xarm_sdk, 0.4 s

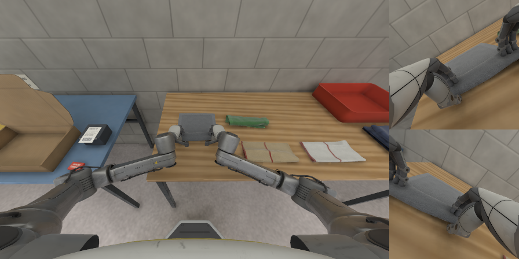R 609 -101 27, 24 14 -96, 97 0 24, 30, tips 15 27 134, 25 74 135, 6 74 135, -11 75 132. L 605 79 27, 24 -15 -96, -97 1 -24, 31, tips 15 -27 134, 25 -74 135, 6 -75 135, -11 -75 131. Base. Head 0 49. Camera 133 0 643, 66 0 -75, 0 -100 0
right.set_servo_cartesian([609.3, -100.7, 27.4, 166.0, -7.9, 91.8])
right.set_gripper_position(247)
right.move_thumb(14.8, 27.5, 134.2)
right.move_index(25.0, 73.9, 135.1)
right.move_middle(6.4, 73.7, 135.1)
right.move_ring(-11.2, 74.7, 131.6)
left.set_servo_cartesian([605.3, 79.3, 27.4, -165.9, -8.0, -92.4])
left.set_gripper_position(252)
left.move_thumb(14.8, -27.4, 133.8)
left.move_index(24.9, -74.0, 135.3)
left.move_middle(6.4, -74.5, 135.2)
left.move_ring(-11.5, -74.7, 131.0)
base.move(0.0, 0.0, 0.0)
head.move(0.1, 48.6)

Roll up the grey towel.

right.set_servo_cartesian([608.7, -100.7, 21.4, 166.0, -7.9, 91.8])
right.set_gripper_position(249)
right.move_thumb(15.1, 27.5, 134.2)
right.move_middle(6.4, 73.8, 135.1)
right.move_ring(-11.2, 74.8, 131.6)
left.set_servo_cartesian([604.0, 79.3, 20.3, -166.0, -8.0, -92.4])
left.set_gripper_position(247)
left.move_thumb(15.1, -27.2, 133.8)
left.move_index(24.9, -73.7, 135.2)
left.move_ring(-11.5, -74.9, 131.1)
